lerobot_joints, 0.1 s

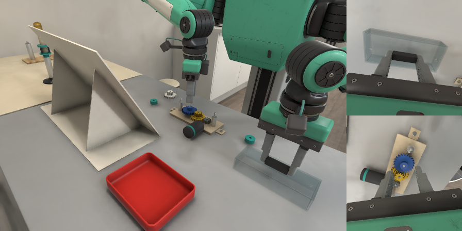R joints 106 15 -109 103 -78 72 -41, 513 15 80, 0 0 -100, -83 -56 0, 43. L joints 82 58 -85 105 -95 89 51, 568 325 52, 0 0 -100, 7 -100 0, 47. Torso joints 561. Base. Camera 960 406 354, -59 -62 -51, -74 68 3
{"right_j1.pos": 105.6, "right_j2.pos": 15.1, "right_j3.pos": -109.5, "right_j4.pos": 102.9, "right_j5.pos": -78.4, "right_j6.pos": 71.9, "right_j7.pos": -40.9, "right_grip.pos": 39, "left_j1.pos": 82.0, "left_j2.pos": 58.1, "left_j3.pos": -85.3, "left_j4.pos": 105.0, "left_j5.pos": -94.8, "left_j6.pos": 89.0, "left_j7.pos": 50.7, "left_grip.pos": 43, "t1.pos": 561.2, "forward.pos": 0.0, "left.pos": 0.0, "turn_left.pos": 0.0}

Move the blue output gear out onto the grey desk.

{"right_j1.pos": 105.0, "right_j2.pos": 14.9, "right_j3.pos": -109.9, "right_j4.pos": 102.7, "right_j5.pos": -78.9, "right_j6.pos": 71.6, "right_j7.pos": -40.9, "right_grip.pos": 28, "left_j1.pos": 82.0, "left_j2.pos": 58.1, "left_j3.pos": -85.3, "left_j4.pos": 105.0, "left_j5.pos": -94.7, "left_j6.pos": 88.9, "left_j7.pos": 50.6, "left_grip.pos": 34, "t1.pos": 561.0, "forward.pos": 0.0, "left.pos": 0.0, "turn_left.pos": 0.0}
